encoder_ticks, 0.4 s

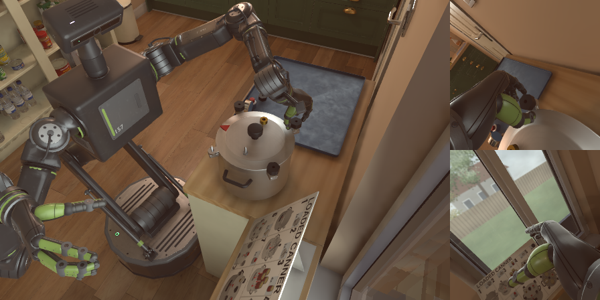R joints 48 56 13 120 59 -78 88, 477 -341 412, 69 68 -25, 72 -66 20, 96, tips 15 -12 123, 21 106 124, 4 106 125, -13 107 122, -28 104 102. L joints 121 34 -113 85 81 -103 111, 550 276 192, 0 1 -100, -36 -93 -1, 27, tips 15 -18 124, 15 -75 125, 6 -44 74, -10 -40 66, -22 -39 60. Torso joints 299. Base. Camera 815 -396 898, -41 50 -77, 80 60 -4
2594,2680,2193,3418,2723,1159,3050,96,15,-12,123,21,106,124,4,106,125,-13,107,122,-28,104,102,3421,2435,764,3020,2969,877,3316,27,15,-18,124,15,-75,125,6,-44,74,-10,-40,66,-22,-39,60,299,0,0,2048

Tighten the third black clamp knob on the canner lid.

2595,2680,2193,3418,2725,1158,3051,96,15,-12,123,21,106,124,4,106,125,-13,107,122,-28,104,102,3423,2380,729,2942,3031,828,3409,27,15,-18,124,15,-75,125,6,-44,75,-10,-40,66,-21,-39,59,299,0,0,2048
